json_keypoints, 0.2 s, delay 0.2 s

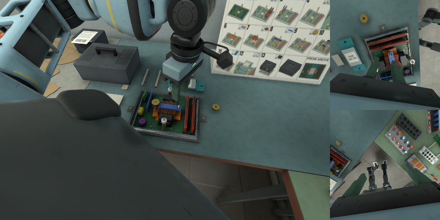R 387 -192 316, 0 0 -100, 0 -100 0, 110. L 434 210 99, -1 1 -100, -100 -9 0, 33. Base. Head 43 54. Camera 199 50 396, 43 40 -81, 69 -73 0
{"right": {"points": [387.6, -191.8, 436.4, 387.5, -126.8, 316.3, 387.4, -256.8, 316.4]}, "left": {"points": [434.5, 209.0, 219.2, 407.4, 207.2, 99.3, 460.4, 212.1, 99.1]}, "base": [0.0, 0.0, 0.000], "head": [0.755, 0.941]}

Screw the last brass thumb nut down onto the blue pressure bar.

{"right": {"points": [387.3, -191.8, 436.1, 387.2, -126.7, 316.1, 387.2, -256.7, 316.1]}, "left": {"points": [497.6, 152.1, 216.5, 475.5, 137.9, 96.4, 519.1, 168.6, 96.6]}, "base": [0.0, -0.2, 0.000]}
